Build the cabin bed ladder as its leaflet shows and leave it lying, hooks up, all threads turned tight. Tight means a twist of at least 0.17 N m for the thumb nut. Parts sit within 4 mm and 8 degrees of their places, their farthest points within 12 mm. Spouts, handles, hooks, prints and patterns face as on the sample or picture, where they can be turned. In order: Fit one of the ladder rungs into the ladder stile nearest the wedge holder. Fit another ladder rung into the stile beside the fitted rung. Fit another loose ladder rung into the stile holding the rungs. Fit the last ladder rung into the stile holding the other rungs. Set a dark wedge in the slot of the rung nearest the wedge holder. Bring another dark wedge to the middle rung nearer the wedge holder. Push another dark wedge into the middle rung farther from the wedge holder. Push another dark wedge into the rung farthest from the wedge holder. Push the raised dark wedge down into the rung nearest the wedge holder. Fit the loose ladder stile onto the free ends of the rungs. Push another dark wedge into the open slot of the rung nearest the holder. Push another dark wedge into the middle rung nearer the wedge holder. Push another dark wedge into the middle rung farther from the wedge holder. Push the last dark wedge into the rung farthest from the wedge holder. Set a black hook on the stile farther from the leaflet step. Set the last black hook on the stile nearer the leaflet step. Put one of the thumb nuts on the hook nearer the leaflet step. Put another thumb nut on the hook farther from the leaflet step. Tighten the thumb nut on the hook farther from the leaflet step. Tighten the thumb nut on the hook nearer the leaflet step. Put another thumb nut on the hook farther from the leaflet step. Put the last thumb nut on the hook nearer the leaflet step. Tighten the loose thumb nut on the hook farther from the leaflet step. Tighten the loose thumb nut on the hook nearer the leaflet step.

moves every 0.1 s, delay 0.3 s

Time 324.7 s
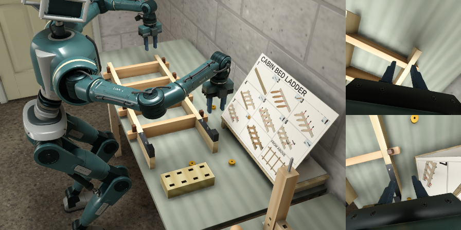C537 R542711534499600500594501535045e483671487 L471712664501600499583500556039e405666701

R504500549
R504502548e507495540
R504505546
R503516537
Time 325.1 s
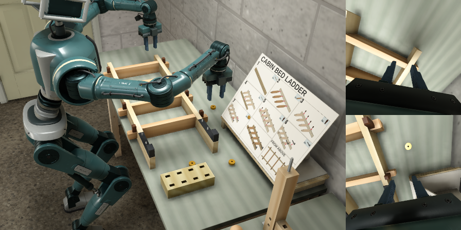C537 R544711555500600500594500535045e490671503 L471712664501600499583500556039e405666701

R502529526
R501537512
R500538504
R500532500
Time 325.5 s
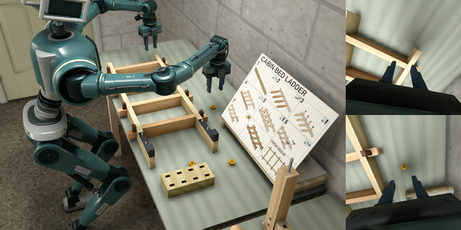C537 R545716574500600500594500535045e492671521 L471712664501600499583500556039e405666701

R500523499
R500512499
hold
hold
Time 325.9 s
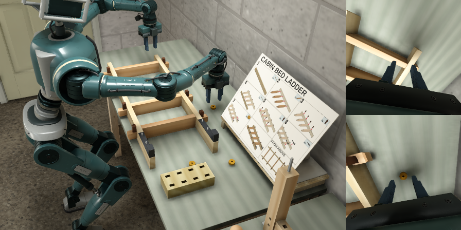C537 R545731576500600500594500535045e492679523 L471712664501600499583500556039e405666701

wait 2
R500507501
R500514501501500500500
R500516500
R500513499
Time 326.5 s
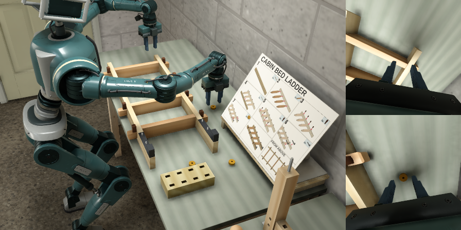C537 R545733576500600500594500535045e492680523 L471712664501600499583500556039e405666701

R500508500
Re500497500
hold
R500499500500500500460
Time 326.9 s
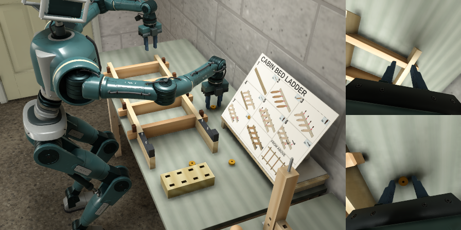C537 R545739576500600501594500535045e492684523 L471712664501600499583500556039e405666701

R500500500500500500460
R500500500500500500460
hold
hold
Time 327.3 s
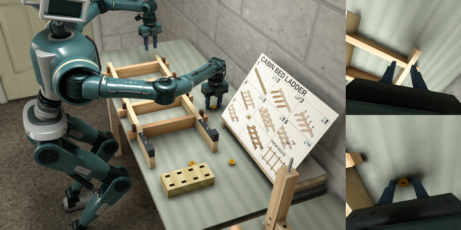C537 R545740576500600501594500535041e492683523 L471712664501600499583500556039e405666701

hold
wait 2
R500490500
R500479500
R500467500
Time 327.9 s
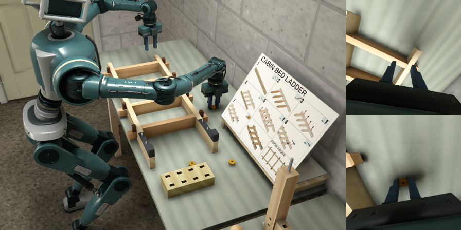C537 R545740576500600501594500535023e492683523 L471712664501600499583500556039e405666701

R500459500
R500455500
R500457500
R500468500
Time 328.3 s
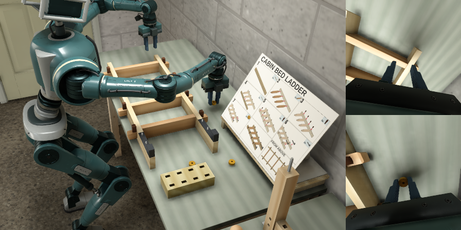C537 R545732576500600501594500535023e492679522 L471712664501600499583500556039e405666701

R500479500
R501489500
hold
hold
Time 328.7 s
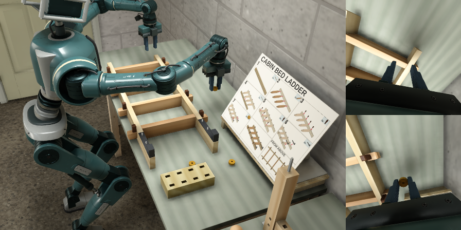C537 R545714576500600501594500535023e492671524 L471712664501600499583500556039e405666701

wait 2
B499500500
B490500500
B476500500
R498498499 B465500500
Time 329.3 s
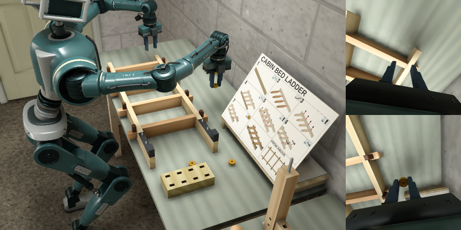C537 R545711576500600501594500535023e492670524 L471712664501600499583500556039e405666701

R498498499 B463500500
B473500500
B489500499
B500499494
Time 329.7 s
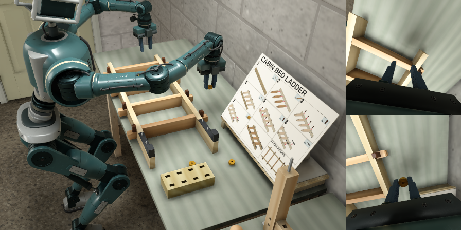C537 R537711572500600501594500535023e484670521 L463712660501600499583500556039e397666698

B503498485
B503496474
B503494463
B503493454
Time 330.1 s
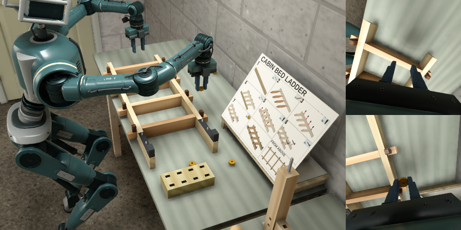C537 R530711569500600501594500534023e476670517 L456712657501600499583500556039e391666695

B503492446
B503491439
B504490433
B504489428
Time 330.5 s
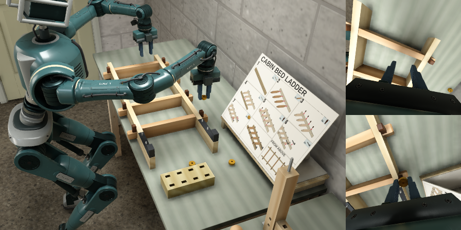C537 R532711549500600501597500524023e473670504 L468712645501600499589500546039e407666690

B504488425
B504488423
B504489423
B505489424
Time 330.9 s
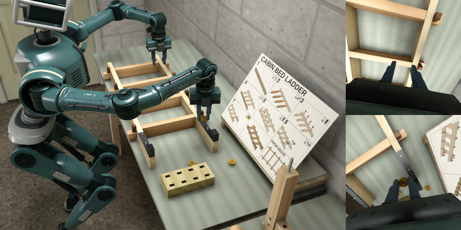C537 R528711513500600501600500504023e461670481 L485712620500600499596500527039e434666675

B505489426
B504489429
B503490434
B503491441
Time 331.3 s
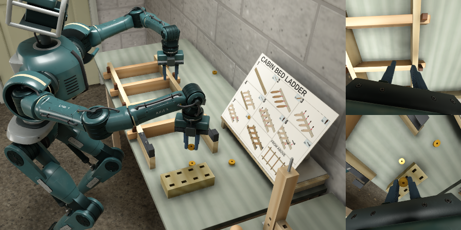C537 R514711472500600501598500480023e441670457 L497712586500600499600500504039e462666652

B503492448
B503493457
B503495467
B502497477
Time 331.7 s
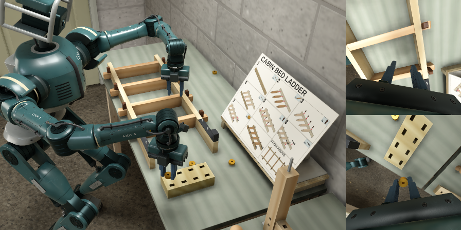C537 R494711440501600501592500460023e420670440 L501712555500600499599500483039e480666627

B501498486
hold
hold
hold
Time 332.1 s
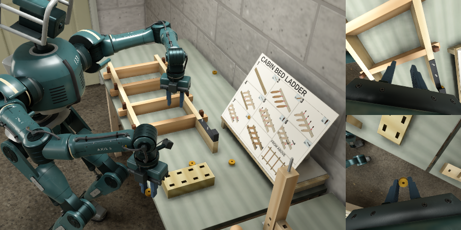C537 R481711425501600501587500450023e408670433 L501712539500600499596500473039e488666613

hold
hold
L504500510500494500506
L510500522499488500500
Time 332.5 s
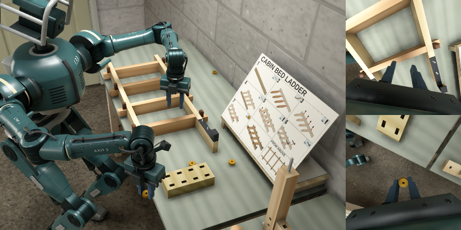C537 R480711424501600501586500450023e407670433 L501712538500600499596500472039e488666612

L515500534498482500500
L518500542498477500500
L520499545498475500500
L520499547498474500500
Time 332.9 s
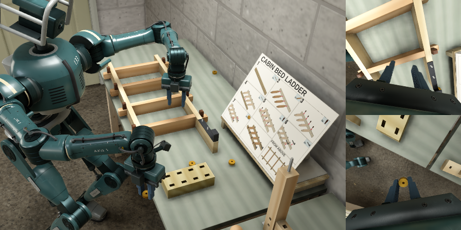C537 R480711424501600501586500450023e407670433 L503712542500600498598500480045e487666616

L520500547498474500500
L520501546498475500500e480501529
L521500546498475499500e482502524
L521499546498474499500e482504522
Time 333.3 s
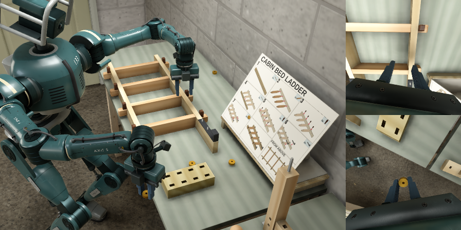C537 R480711424501600501586500450023e407670433 L512711562501600495598500518045e480669632

L520500547498474499500
L520500546499475498500
L521500547499475498500
L521500546499474498500
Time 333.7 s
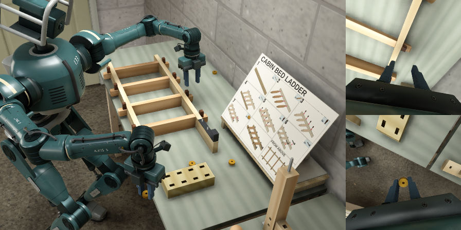C537 R480711424501600501586500450023e407670433 L521711582504600492584501555045e472671643

L521500547499474498500
L520500547499475498500
L520500547500475498500
L521500547500474498500
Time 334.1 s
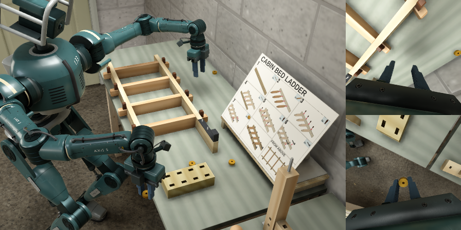C537 R480711424501600501586500450023e407670433 L531711603510599493556501583045e465673650

L521500547500474498500
L520500547500475497500
L520501546501475497500
L520504545501475498500
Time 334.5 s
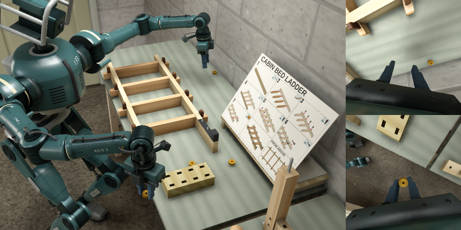C537 R480711424501600501586500450023e407670433 L540711624514599496520501598045e463673651

L517516537501480498500
L512530528501486498500
Re500500501 L508538516501492499500e502503498
L504540507501496499500
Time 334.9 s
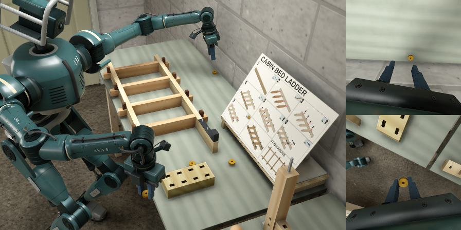C537 R480711424501600501586500450023e407670433 L549712645518598503480501598045e466673649

L502532503500498499500
L500524502
L500512500
hold
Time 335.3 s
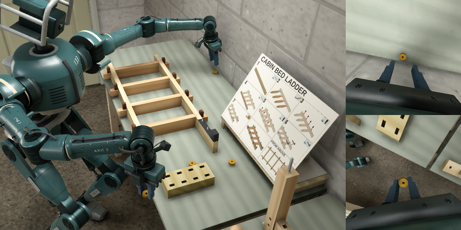C537 R480711424501600501586500450023e407670433 L553727653519598506466500594045e467675648

L500500499
hold
hold
hold
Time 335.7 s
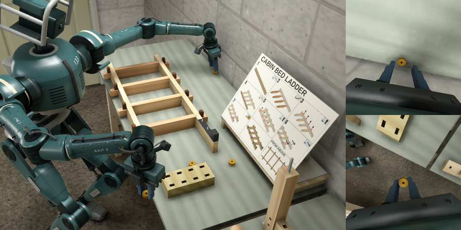C537 R480711424501600501586500450023e407670433 L553734654519598506465501594045e468676648

L502507498
L504513497501501500500
L504515498
L503513499
L502508500
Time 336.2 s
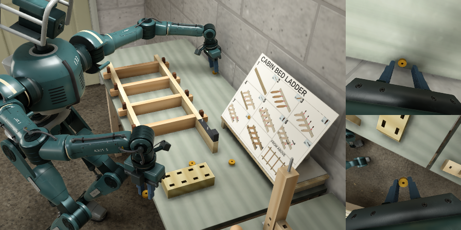C537 R480711424501600501586500450023e407670433 L554737653519598507466500594045e469677647

hold
hold
L500499500500500500460
L500500500500500500460
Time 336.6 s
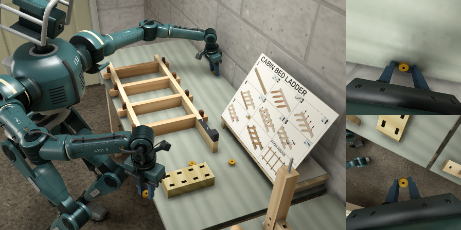C537 R480711424501600501586500450023e407670433 L555741653519598507466500594045e470678645

L500500500500500500460
L500500500500500500467
hold
hold
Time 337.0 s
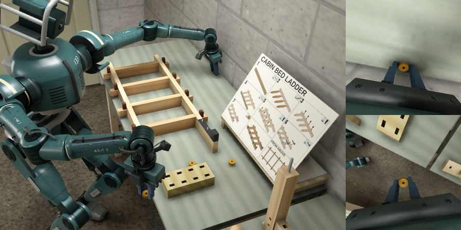C537 R480711424501600501586500450023e407670433 L555741653519598507466500594024e470678645

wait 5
L500490500
L500478500
L499466500
L499459500
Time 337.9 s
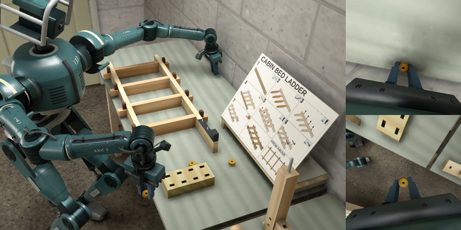C537 R480711424501600501586500450023e407670433 L555740653519598507466500594023e470678645

L500456500
L500457500
L500467500
L500478500
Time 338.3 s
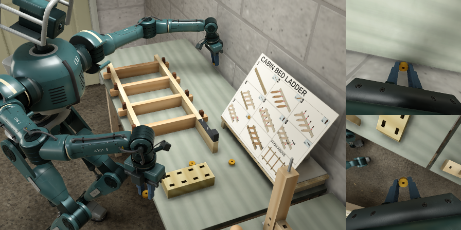C537 R480711424501600501586500450023e407670433 L555724653519598507466500594023e469675646

L500490500
hold
L500500500
hold
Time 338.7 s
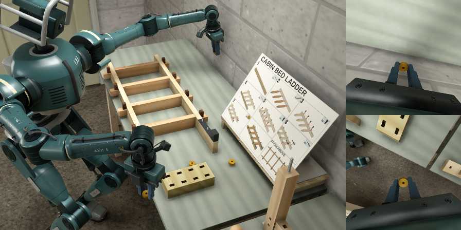C537 R480711424501600501586500450023e407670433 L555711653519598507466500594023e470672645

L500500500499500500500
hold
B500499502
B502496507
B504492514
B505488522
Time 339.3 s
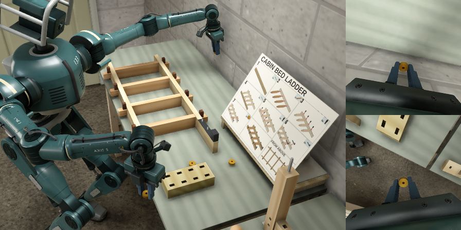C537 R480711424501600501586500450023e407670433 L555711653519598506466501594023e470671644

B507484529
B509480536
B510476542
B512474547
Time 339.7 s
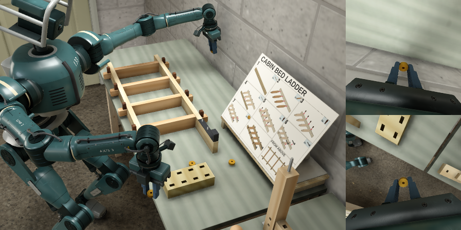C537 R486711425501600501589500454023e414670430 L548711658519598507461501592023e463671645

B513471552
B515469556
B516467560
B516465563
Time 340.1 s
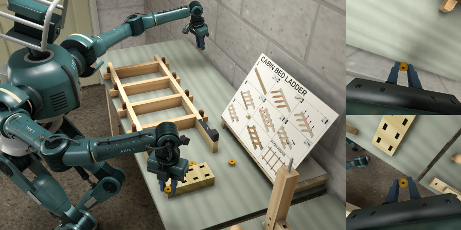C537 R501711430500600501594500467023e429670424 L531711668518598510449501586023e447671644

B516465564
B517465565
B518464565
B517464564
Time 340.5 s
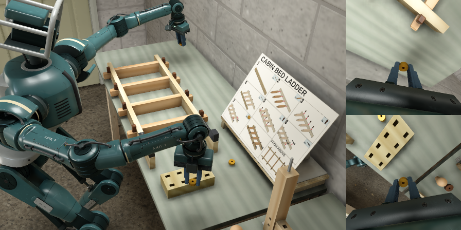C537 R518711438500600501598500483023e446670420 L508711678516598512436501576023e432671641

B516465563
B515467560
B515469556
L500500500500500501500 B514471552
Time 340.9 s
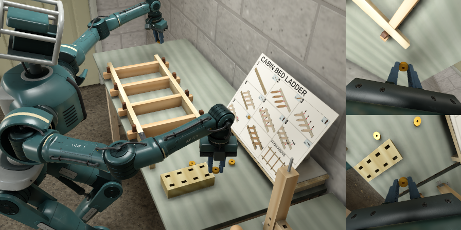C537 R536711451500600501600500503023e469670420 L479711684513598515421501562023e412671633

B512474548
L500500500 B510477543
B509480536
B508484529
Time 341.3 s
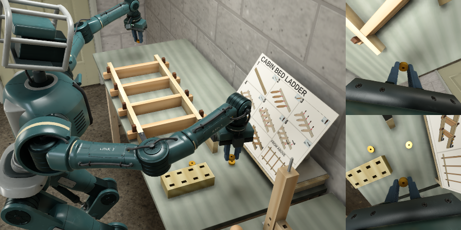C537 R550711466500600501598500521023e490670423 L452711685510598517412500547023e395671622

B506487523
B503491516
B501496508
hold
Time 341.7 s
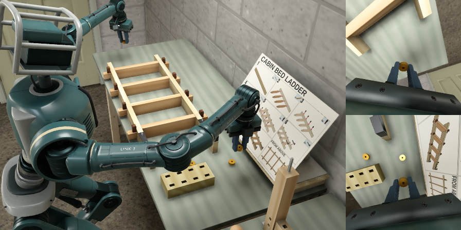C537 R558711476500600501595500532023e503670427 L435711683507598518407500536023e386671614

hold
hold
hold
hold
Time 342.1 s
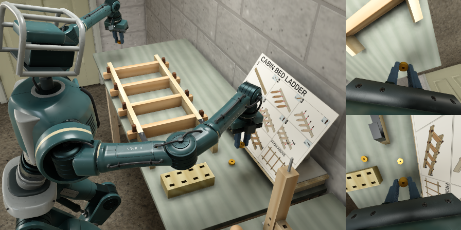C537 R559711480500600501594500535023e506670428 L430711682507598519406500533023e383671612

R497500505500496500500 L503500488
R494500511500492500500 L506499475
R490500518500487500500 L508499463500501500500
R488500522500484500500 L511500453
R487500524500483500500 L512500448
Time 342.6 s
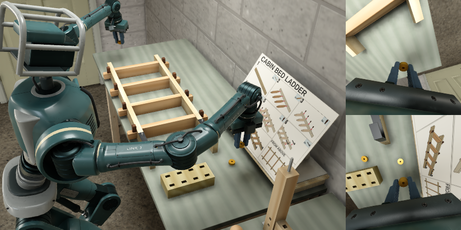C537 R559711480500600501593500537023e506670429 L431711680507598519406500534023e381672612

R487499524500483500500 L513500447499501499500
R487499524500483500500 L513500448
R487500525500482500500 L513500448499501500500
R487500524500482500500 L513500448
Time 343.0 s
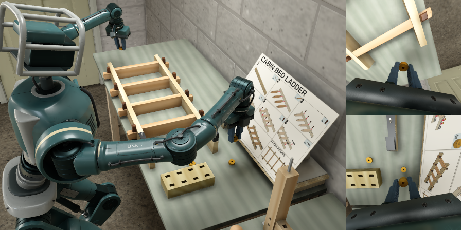C537 R553711491500600501580500560023e506670435 L436711658507598519406500535023e368675610

R486500524500483500500 L513500448
R486500524500483499500 L513499447499501500500
R487500524500483499500e496496516 L513500447
R487500524500483500500 L513500448499501500500
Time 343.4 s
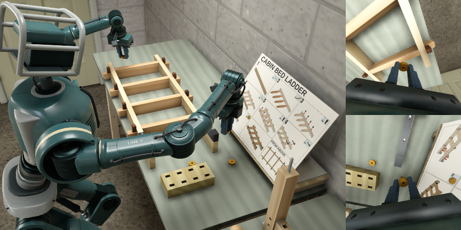C537 R548711500499600500564500577023e505670441 L440711638507598518407500536023e366675609

R487500524500483500500 L513499449
R487500524501482500500 L513499448499501500500e520494503
R487500524500482500500 L513500447e524492504
R486500524500483500500 L513500448500501500500e530491504
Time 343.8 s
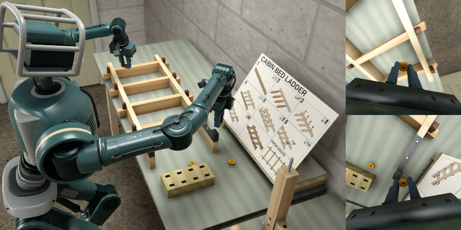C537 R542711511500600500541500591023e503669448 L446711614507598518407500537023e369675610

R486500524500483500500 L513500448
R487500524500483500500 L513500449499501500500
R488502522500484500500 L512500449
R491506517500488499500 L513500449499501499500
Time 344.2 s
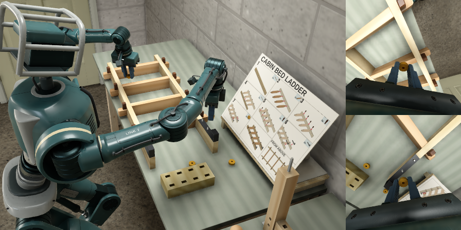C537 R536711522500600500515500599023e500669457 L451711591507598517407500538023e380672612

R494510511501492499500 L513500448500501499500e550488491
R497507505 L512500448500501500500e553488486
R499502501500499501500 L513499448e554488481
L513500448499501500500e553489476
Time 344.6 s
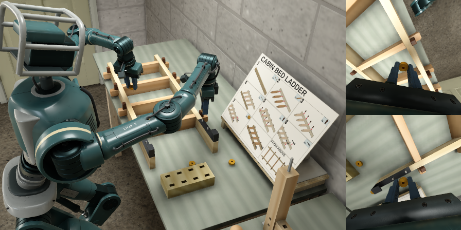C537 R531712531500600500491500600023e496669466 L456711568508598517408501539023e399668611

L513500449e551491471
L512500449499501500500e547491468
L512500448
L512501449500501500500
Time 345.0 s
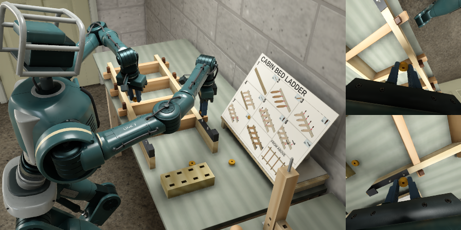C537 R530714533500600500488500599023e495670467 L462711545508598517409500540023e424662603

L512503453
L509508465
L505511479
L502508491499501499500
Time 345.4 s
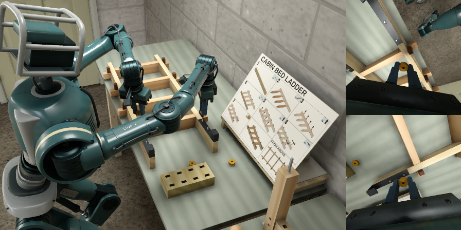C537 R530714533500600500488500599023e495670467 L467711522507598517409500541023e444659586

hold
L500500500
hold
hold
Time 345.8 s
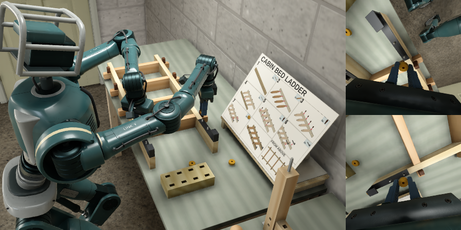C537 R530714533500600500488500599023e495670467 L470715512508598516409500542023e452660577

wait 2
R500507501 L500507500
R499514501 L500514500501499500500
R499516501 L500515500
R500514501500499499500 L500513500
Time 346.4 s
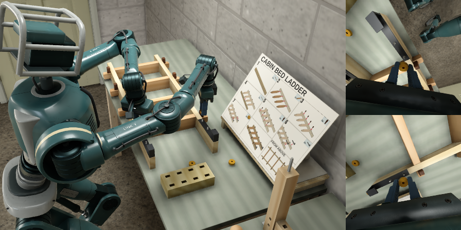C537 R530715533500600500488500599023e495670467 L470715511508598516409501542023e452660577

R500510501 L500510501
R500507500 L500507500
R500504500 L500505500
R500504500 L500505500
